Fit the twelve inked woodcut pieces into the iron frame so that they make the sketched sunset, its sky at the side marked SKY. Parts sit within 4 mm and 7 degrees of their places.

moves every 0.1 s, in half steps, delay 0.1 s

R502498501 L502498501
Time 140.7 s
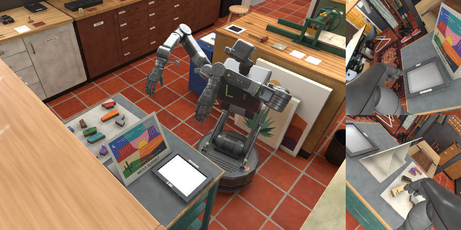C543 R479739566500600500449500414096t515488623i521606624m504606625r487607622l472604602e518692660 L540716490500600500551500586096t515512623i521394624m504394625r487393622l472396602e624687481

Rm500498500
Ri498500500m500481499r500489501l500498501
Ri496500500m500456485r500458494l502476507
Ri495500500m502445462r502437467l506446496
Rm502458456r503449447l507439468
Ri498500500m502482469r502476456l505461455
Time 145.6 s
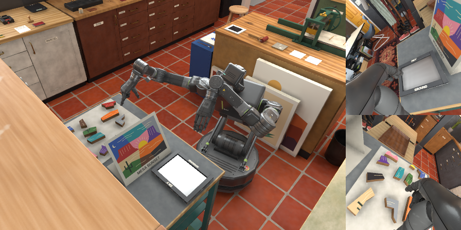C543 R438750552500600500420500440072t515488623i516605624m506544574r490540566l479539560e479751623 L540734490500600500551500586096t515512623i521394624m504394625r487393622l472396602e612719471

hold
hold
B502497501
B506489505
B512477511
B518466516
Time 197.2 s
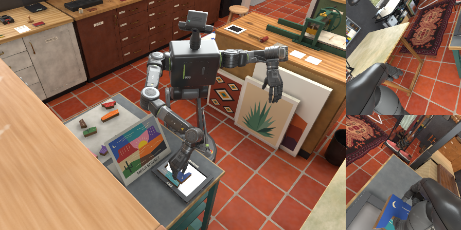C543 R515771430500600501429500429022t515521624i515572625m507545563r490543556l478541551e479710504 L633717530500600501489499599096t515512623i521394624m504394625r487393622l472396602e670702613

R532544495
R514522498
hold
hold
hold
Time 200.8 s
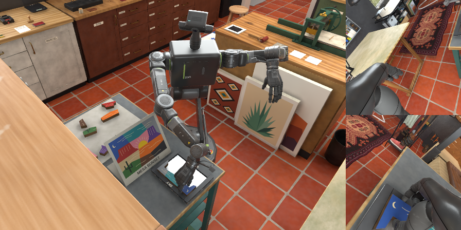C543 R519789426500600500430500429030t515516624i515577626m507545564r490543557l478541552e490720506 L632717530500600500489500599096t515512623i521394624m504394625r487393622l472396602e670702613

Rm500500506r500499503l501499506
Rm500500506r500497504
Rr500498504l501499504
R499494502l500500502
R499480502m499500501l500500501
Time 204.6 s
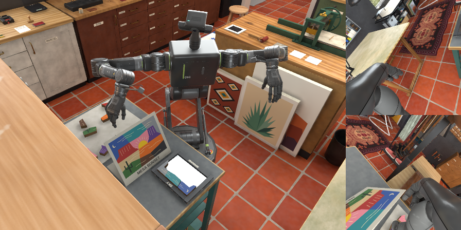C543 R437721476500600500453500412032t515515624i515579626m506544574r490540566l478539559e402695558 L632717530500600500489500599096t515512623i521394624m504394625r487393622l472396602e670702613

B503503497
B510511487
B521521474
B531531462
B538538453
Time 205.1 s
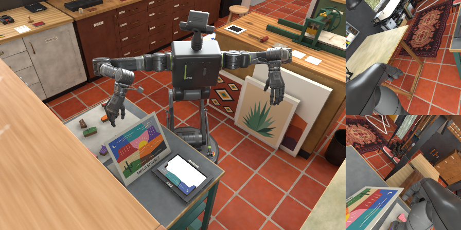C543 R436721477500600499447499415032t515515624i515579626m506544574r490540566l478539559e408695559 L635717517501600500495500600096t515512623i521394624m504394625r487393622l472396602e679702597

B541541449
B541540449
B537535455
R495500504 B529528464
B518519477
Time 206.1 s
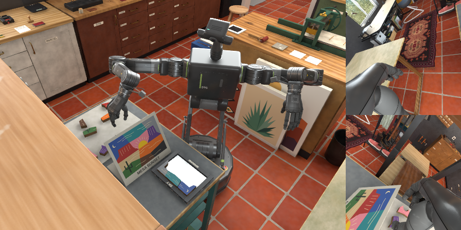C543 R438721477500600500432499426032t515515624i515579626m506544574r490540566l478539559e424695564 L640717480500600500514500599096t515512623i521394624m504394625r487393622l472396602e698702549

hold
hold
hold
hold
R500480500t500504500i500496500
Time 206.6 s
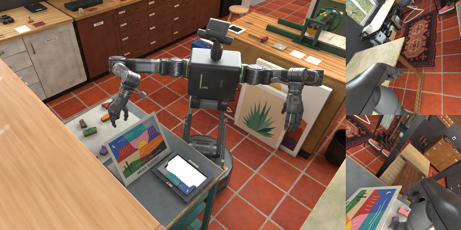C543 R438721476500600500432500426032t515515624i515579626m506544574r490540566l478539559e424695564 L641717479500600500514500599096t515512623i521394624m504394625r487393622l472396602e698702549

R496462499t500505500i500494500
R480450502t500505500
R456454505t500505500i500494500
R419490510499502498500t500504500
R393530512t500504500
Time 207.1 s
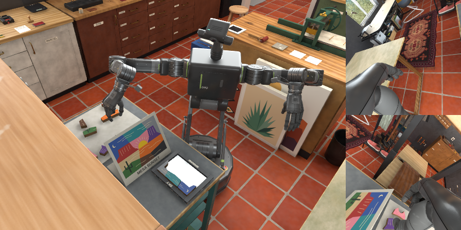C543 R429713477500600500432500427021t515521625i515571626m507544574r490540566l478539559e424695565 L641717479500600500514500599096t515512623i521394624m504394625r487393622l472396602e698702549

R385568514500502500500t500504499i501494499m500500499
R395586513t500502500i500499500m499500500
R409602511
R423610509m500500501
R433618508501502502500
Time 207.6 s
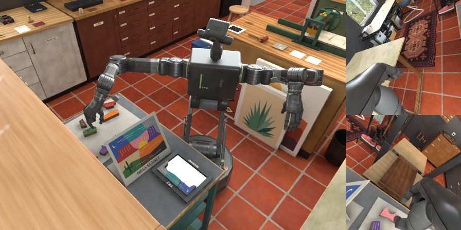C543 R404735479501600500432500427017t515524624i515569626m506544574r490540566l478539559e424701575 L640717479500600500514500599096t515512623i521394624m504394625r487393622l472396602e698702549

R439624506
R447628504
R453626504498500501500
R463620503
R471606502
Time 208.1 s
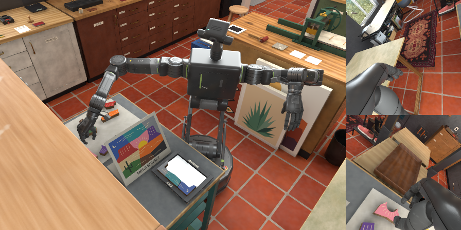C543 R390767481500600501431501428017t515524625i515569626m506543575r490540566l478539559e424704574 L640717479500600500514500599096t515512623i521394624m504394625r487393622l472396602e698702549

R480582502
R485558500e498504480
R494528500e498496488
R499508498
hold
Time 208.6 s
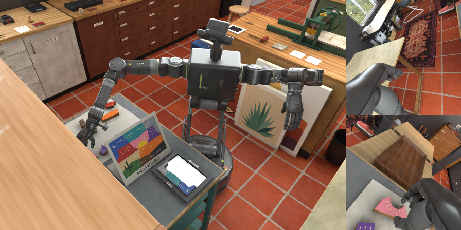C543 R386780481500600500431500428017t515524625i515569626m506543575r490540566l478539559e424705570 L640717479500600500514500599096t515512623i521394624m504394625r487393622l472396602e698702549

R502498499500502500500
hold
hold
R502514499
R502528499
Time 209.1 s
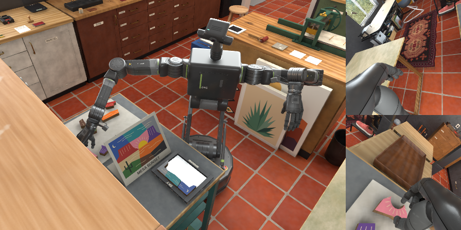C543 R386781481500600500430500428017t515524625i515569626m506543575r490540566l478539559e424705569 L640717479500600500514500599096t515512623i521394624m504394625r487393622l472396602e698702549

R502536499
R499534498
R501528498
R502518499
hold
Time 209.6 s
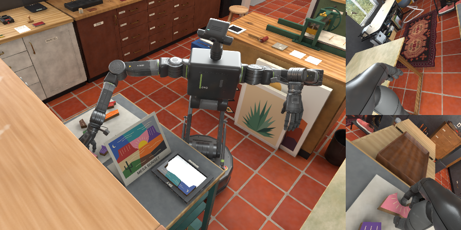C543 R386789481500600500430500428017t515524625i515569626m506543575r490540566l478539559e424706566 L640717479500600500514500599096t515512623i521394624m504394625r487393622l472396602e698702549

hold
hold
Rt500506500i500493500
Rt500512500i501488500
Rt500504499i500495499m500500499
Rt500509498i501492498m500500498r500500499l500500499
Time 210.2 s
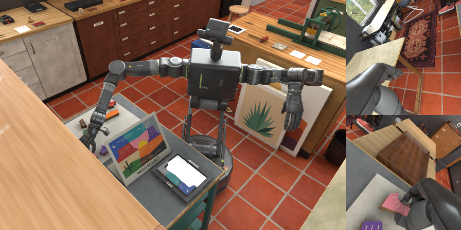C543 R386790481500600500430500428008t515530625i515563626m506544574r490540566l478539559e424706566 L640717479500600500514500599096t515512623i521394624m504394625r487393622l472396602e698702549

Rt501513496i502488496m500500497r500500497l501500497
Rt501515496i502486496m500500497
Rt501515496i502486495m500500497r500500497
Ri502486495m500500497r500500497l501500498
Rm500500497l500500498
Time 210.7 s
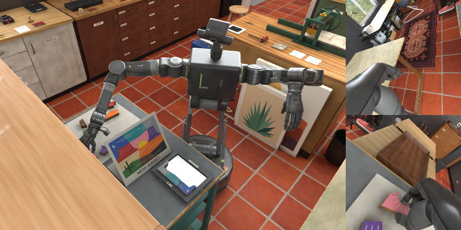C543 R386790481500600500430500428006t515532624i515561625m507544570r490540562l479539556e424706566 L640717479500600500514500599096t515512623i521394624m504394625r487393622l472396602e698702549

Rm500500497r500500497l500500498
R500488500m500500497r500500497l500500498
R500470500
R498446499500492500500m500500497r500501498l500501498
R496426499500478500500
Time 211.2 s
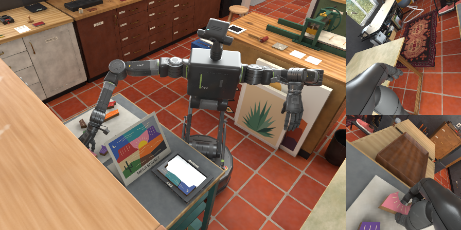C543 R386784481500600500431500427006t515532624i515561625m507544566r490540558l479540553e424705569 L640717479500600500514500599096t515512623i521394624m504394625r487393622l472396602e698702549

R492418502500462500500
R489420505500450500500m500501498r499501499l500501499
R487424504500440500500
R490420501500432500500
R496416499500426500500r500501499l500501499
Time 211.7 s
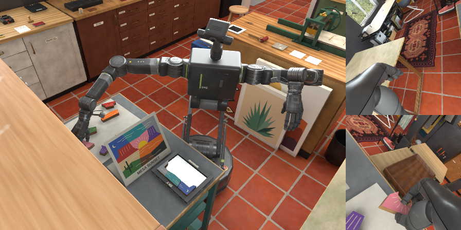C543 R383764482500600500470500405007t515532624i515562625m507545563r490542557l478541552e424703573 L640717479500600500514500599096t515512623i521394624m504394625r487393622l472396602e698702549

R503414497500422500500
R509416495500422500500
R519418494500420500500
R527422492500420500500e510474415
R539426490501422502500e515468412
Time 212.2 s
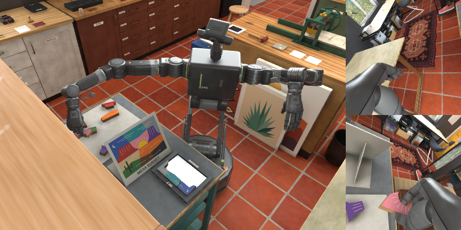C543 R386743481501600499538499408007t515532624i515561625m507545563r490542556l478542551e425700559 L640717479500600500514500599096t515512623i521394624m504394625r487393622l472396602e698703549

R548430487501422502500e522464406 Le498500501
R562438485502422501500
R574442482502422501500
R594446478502422501500
R610456475504422501500
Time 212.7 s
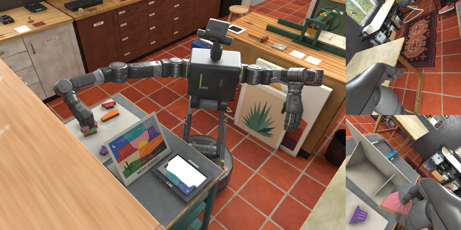C543 R403727477500600498589499454007t515532624i515561625m507545563r490542556l478542551e431692539 L640717479500600500514500599096t515512623i521394624m504394625r487393622l472396602e698703549

R623466473504428501500
R633478470502434501500e507494483
R637490469502442501500e509492487
R639498468502448499500
R636506467502454499500
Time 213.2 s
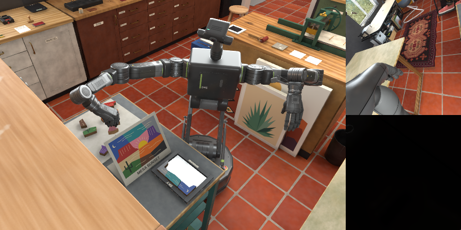C543 R436722470500600499600500509007t515532624i515561625m507545563r490542556l478542551e434690534 L640717479500600500514500599096t515512623i521394624m504394625r487393622l472396602e698702549

R636514467502456499500
R636522467500456500500e529504450
R633530470500458500500e534504446
R631540471500460500500e539508444
R625550471500464500500e546514438
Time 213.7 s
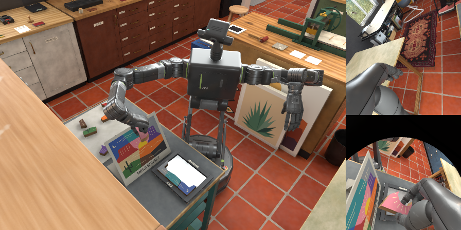C543 R471728462500600500589500546007t515532624i515561625m507545563r490542556l478542551e442691521 L641717479500600500514500599096t515512623i521394624m504394625r487393622l472396602e698703549

R617564473500468500500e548522439
R611576475499470498500e552530443
R600588478499474498500e552540444
R592598478499480498500e554544450
R578608483500486500500t502515495i502487496r500501500e552550457
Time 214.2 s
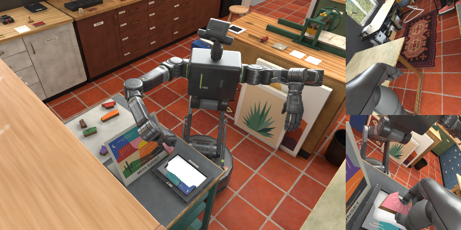C543 R499749455500600500574500567007t515532624i515561625m507545563r490542556l478542551e456700506 L641717479500600501514499599096t515512623i521394624m504394625r487393622l472396602e698703549

R564612485498490501500e548552467
R550614491e542556473
R538602493499498498500e536552481
R524580497e528542487
R514556498
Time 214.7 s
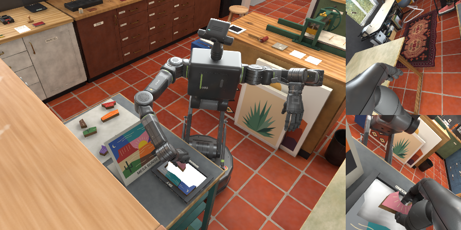C543 R512777453500600501571499571007t516532624i515562626m507545563r490543556l478542551e467713500 L641718479500600501514499599096t515512623i521394624m504394625r487393622l472396602e698703549

R506528498
hold
hold
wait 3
R497496503
hold
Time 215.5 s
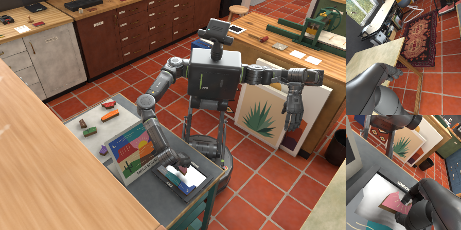C543 R513780452500600500571500571006t516532624i515562626m507545563r490543556l478542551e468715499 L641717479500600500514500599096t515512623i521394624m504394625r487393622l472396602e698702549

hold
hold
R501508502498496501500
R500520500498490501500
R500528500500492500500
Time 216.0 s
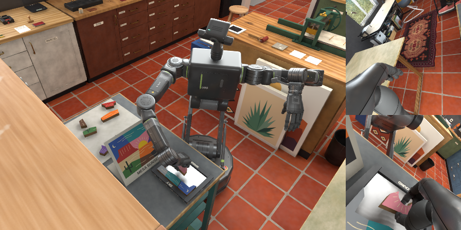C543 R513782452500600500569500573006t516532624i515562626m507545563r490543556l478542551e469716499 L641717479500600500514500599096t515512623i521394624m504394625r487393622l472396602e698702549

R498532501
R499530502
R499522502
R499514502
hold
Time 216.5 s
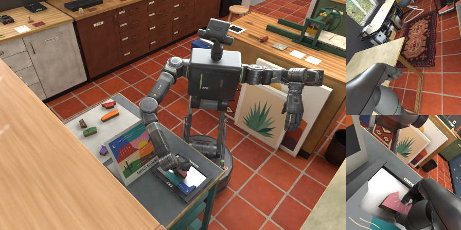C543 R513789452500600500568500574006t516532624i515562626m507545563r490543556l478542551e471720499 L641717479500600500514500599096t515512623i521394624m504394625r487393622l472396602e698702549

R500500500
hold
R499498502t500514496i502486495
hold
hold
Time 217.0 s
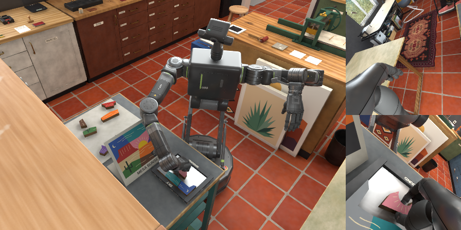C543 R513790452500600500568500574007t515532624i515562625m507545563r490543556l478542551e471720499 L641717479500600500514500599096t515512623i521394624m504394625r487393622l472396602e698702549

Rt501511497i502489497
Rt500504499i500496499
Rt501500500i500501500
Rt500499500i500501500
Rt500498500i500502500
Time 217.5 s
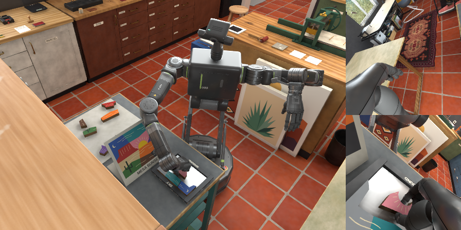C543 R513790452500600500568500574009t515531625i515564626m507545563r490543556l478542551e471720499 L641717479500600500514500599096t515512623i521394624m504394625r487393622l472396602e698702549

Rt500498500i500502500
R499500502t500494500i500505500m500500502r500499501l500499501
Rt500493500i500506500m500501504r500500503
Rm500498507r500499504l501498505
Rm499498508r500497505l501499503
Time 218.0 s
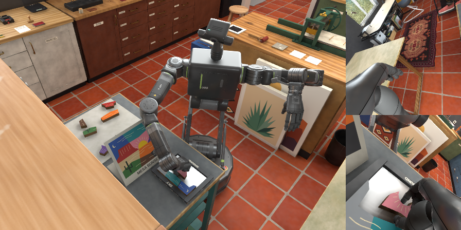C543 R513790452500600500568500574019t515524624i515570626m507545567r490542559l478541552e471720499 L641717479500600500514500599096t515512623i521394624m504394625r487393622l472396602e698702549

Rt500498500m499499506r500498506l501499506
R498498501t500498500m500500502
Rt500497500m500500502r500501503l500499504
Rm500500502r500500502
R498496501497500503500
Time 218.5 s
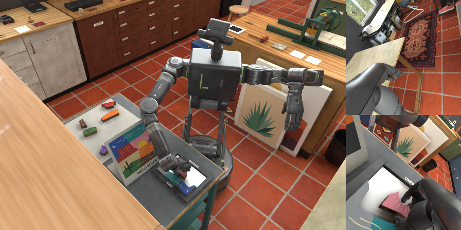C543 R513790452500600500568500574018t515524624i515571626m506543573r490541565l478539559e471720499 L641717479500600500514500599096t515512623i521394624m504394625r487393622l472396602e698702549

R501494502484500515500
R501490504470500526500t500496501e467458508
R501488504469500528500t499496501
R498488501474500525500
R492494494484500515500
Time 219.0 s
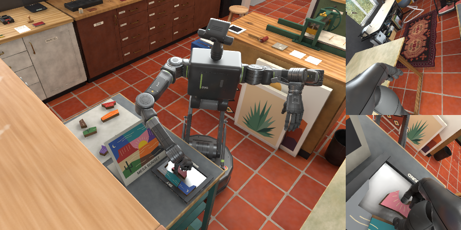C543 R513788452481596480565528571022t515520625i515571626m506543574r490540566l478539559e466712500 L641717479500600500514500599096t515512623i521394624m504394625r487393622l472396602e698702549

R484496488t500501500
R479498486
R476500484t500496500
R479504486
R482506489t500488502
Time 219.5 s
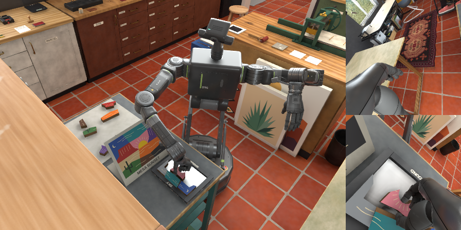C543 R510786449479595476564532570010t515532622i515571626m506543574r490540566l478539559e466711500 L641717479500600500514500599096t515512623i521394624m504394625r487393622l472396602e698702549

R485508492t500485503
Rt500482503
Rt500479503
Rt500477503
Rt500476503
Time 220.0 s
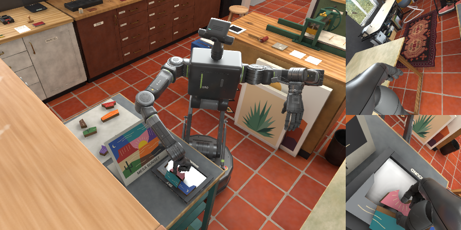C543 R510786448479595476564532570011t515532622i515571626m506543574r490540566l478539559e466711500 L641717479500600500514500599096t515512623i521394624m504394625r487393622l472396602e698702549

Rt500474503
R485510492t500473503
R482510489t500471502
R477512486t500470502
R477512486t500468502
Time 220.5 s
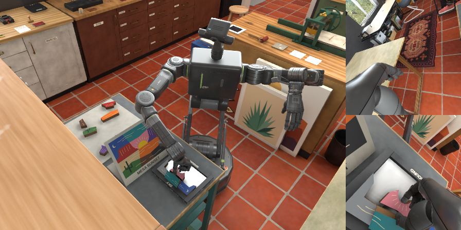C543 R510785448479595476564532570011t516531622i515571626m506543574r490540566l478539559e466711500 L641717479500600500514500599096t515512623i521394624m504394625r487393622l472396602e698702549

R477514486t500465502
Rt500463502
Rt500461501
Rt500460501
Rt499460500
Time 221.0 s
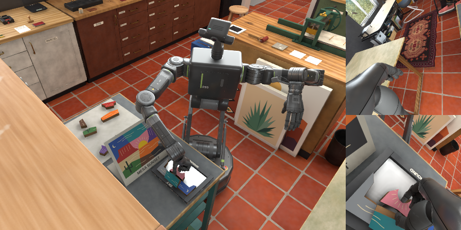C543 R510785448479595476564532570013t516529623i515571626m506543574r490540566l478539559e466711500 L641717479500600500514500599096t515512623i521394624m504394625r487393622l472396602e698702549

Rt499459500
hold
hold
R473522485t499462500
R469522482
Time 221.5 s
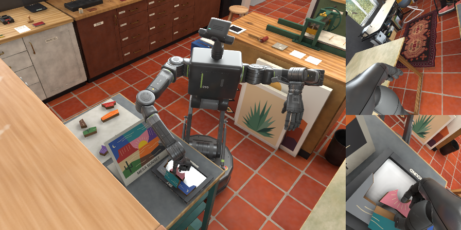C543 R510784448479595476564532570015t516528623i515571626m506543574r490540566l478539559e466711500 L641717480500600500514500599096t515512623i521394624m504394625r487393622l472396602e698702549

R469522480t499463500
R469524480t499463500
hold
Rt499463501
Rt499463501
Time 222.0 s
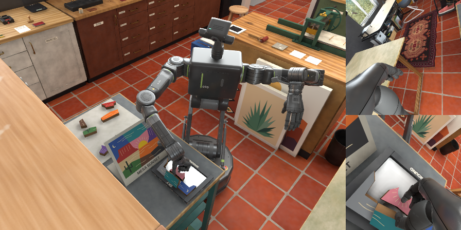C543 R509784447479595476564532570011t516531622i515571626m506543574r490540566l478539559e467711500 L641717479500600500514500599096t515512623i521394624m504394625r487393622l472396602e698702548

Rt499464502
hold
hold
Rt500463502
R478522490
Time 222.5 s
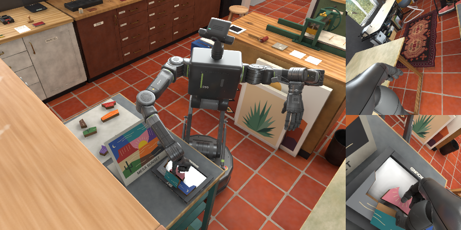C543 R509784447479595476564532570010t516532621i515571626m506543574r490540566l478539559e467711500 L641717479500600500514500599096t515512623i521394624m504394625r487393622l472396602e698702548

R481518493
R489512497t501464503
R494506500
R496504501t501470502
R497510503t499480500
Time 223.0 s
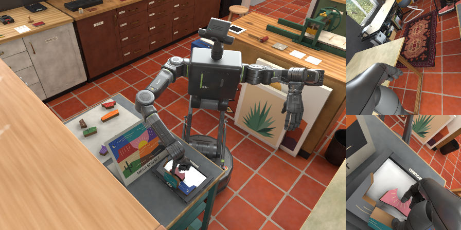C543 R508783447478594476564533569041t517501624i515571626m506543574r490540566l478539559e466710500 L641717479500600500514500599096t515512623i521394624m504394625r487393622l472396602e698702549

R509504510t500499500
R510500514t500508501
R510500514t499514501
R508502514t498518500
R506504513t498519500e498496501
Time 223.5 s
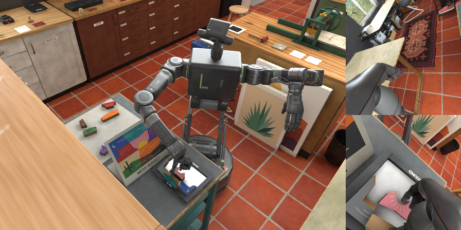C543 R511783450478595476564533569034t516509624i515571626m506543574r490540566l478539559e465710500 L641717479500600500514500599096t515512623i521394624m504394625r487393622l472396602e698702549

R503504510t499516499
Rt500509500
Rt500503500
hold
hold
hold
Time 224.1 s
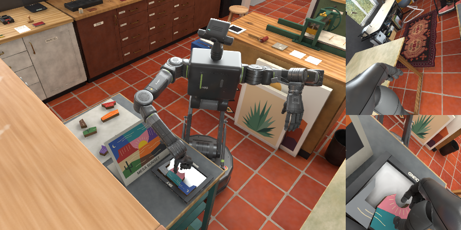C543 R512784451479595477564531570020t515523624i515571626m506543574r490540566l478539559e465709500 L641717479500600500514500599096t515512623i521394624m504394625r487393622l472396602e698702549

R499502502
hold
hold
hold
R499502498494500506500
R499508496487500512500
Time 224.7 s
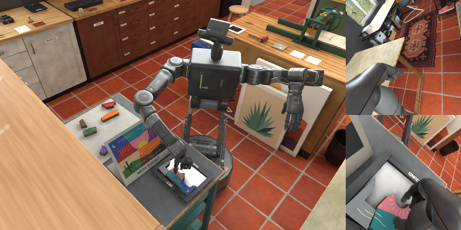C543 R511785450477594476564533569020t515523624i515571626m506543574r490540566l478539559e465710500 L641717479500600500514500599096t515512623i521394624m504394625r487393622l472396602e698702549

R499512496488500510500
R494512495
R492508494
R490502495
R491498497
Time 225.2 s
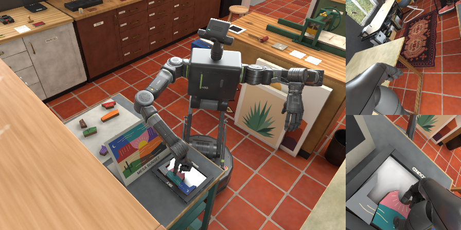C543 R510787448473592471562539568020t515523624i515571626m506543574r490540566l478539559e465710500 L641717479500600500514500599096t515512623i521394624m504394625r487393622l472396602e698702549

R491498497
R493500496
R495500497
R496498499
hold
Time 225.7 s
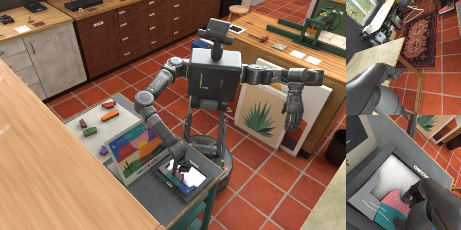C543 R509787447474592471562539568020t515523624i515572626m506543574r490540566l478539559e465710500 L641717479500600500514500599096t515512623i521394624m504394625r487393622l472396602e698702549

hold
Ri500499499
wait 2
R502490506
R505480509
R501474510
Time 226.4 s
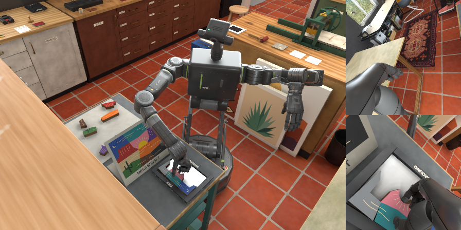C543 R509786448473592471562540567020t515523624i515571625m506543574r490540566l478539559e465709501 L641717479500600500514500599096t515512623i521394624m504394625r487393622l472396602e698702549

R491474513
R467482521
R447492531e455486530
R437502534e452490535
R440508531e459496531
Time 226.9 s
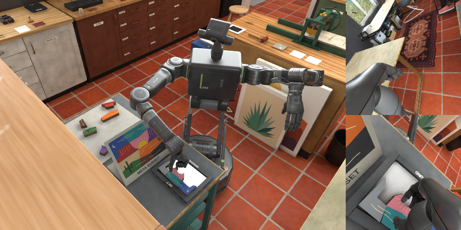C543 R502782453473592471562540567020t515523624i515571625m506543574r490540566l478539559e456706506 L641717479500600500514500599096t515512623i521394624m504394625r487393622l472396602e698702549

R456522520
R475528508
R486520502
R487508500
R487500498
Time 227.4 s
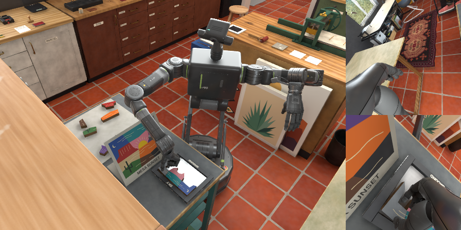C543 R493787456474592471562539568020t515523624i515571625m506543574r490540566l478539559e452708509 L641717479500600500514500599096t515512623i521394624m504394625r487393622l472396602e698702549

R485498498
R487498500
R489498499
hold
hold
